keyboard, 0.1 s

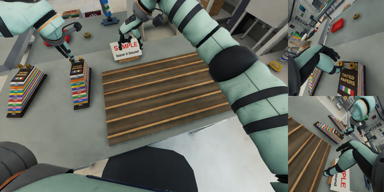R -63 272 381, 0 100 0, -100 0 -1, 50, tips 13 -3 104, 12 82 105, 5 36 62. L -354 317 392, 1 100 -1, 83 -1 -56, 23, tips 12 -22 104, 20 -57 106, 6 -58 105. Base. Head 9 49. Camera 424, -3 87 49, 100 3 0

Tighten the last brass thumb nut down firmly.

R> x1 L> a1 q12
